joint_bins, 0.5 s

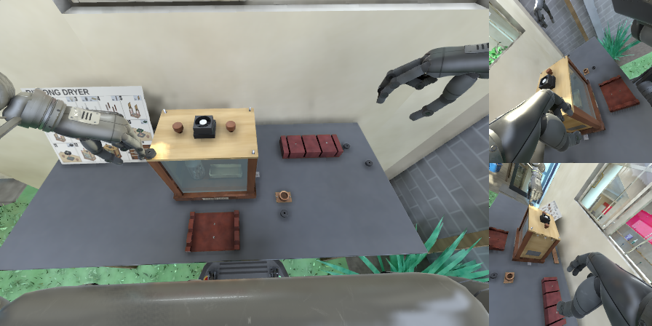R joints 106 90 -80 109 125 -71 -33, 382 -343 373, 12 17 -98, 56 80 21, 61, tips 15 9 125, 24 84 125, 6 84 126, -10 40 66, -22 39 60. L joints 68 82 -53 124 115 -72 -35, 332 261 275, 0 0 -100, -26 97 0, 21, tips 15 -22 125, 15 -71 126, 7 -44 74, -10 -40 66, -21 -39 60. Torso joints 278. Base. Head -2 54. Camera 87 -3 615, 55 -2 -84, -3 -100 0

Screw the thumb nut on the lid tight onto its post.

128 128 128 128 128 128 128 160 128 128 128 128 128 128 128 128 128 128 128 128 128 128 128 129 121 128 120 125 124 127 59 128 128 128 128 126 128 128 128 128 128 128 128 128 128 128 128 128 128 128 128 128
